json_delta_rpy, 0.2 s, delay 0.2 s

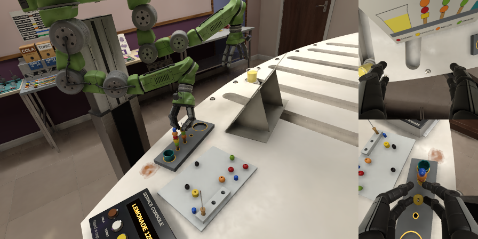R 413 -53 110, 11 -54 -84, -98 -19 0, 16, tips 19 -16 147, 18 16 146, -18 17 147, -18 -18 147. L 447 442 241, 0 0 -100, -28 -96 0, 126, tips 18 74 147, 18 -74 147, -18 -74 147, -18 74 147. Base. Camera 881 -604 595, -55 65 -52, 80 58 -14

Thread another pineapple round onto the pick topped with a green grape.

{"right": {"position": {"x": 0.0, "y": 0.3, "z": 1.4}, "grip": 0.27, "thumb": {"thumb_x": 0.0, "thumb_y": -8.4, "thumb_z": 0.0}, "index": {"index_x": 0.0, "index_y": 8.3, "index_z": 0.0}, "middle": {"middle_x": 0.0, "middle_y": 10.1, "middle_z": 0.7}, "ring": {"ring_x": 0.0, "ring_y": -9.8, "ring_z": 0.8}}}
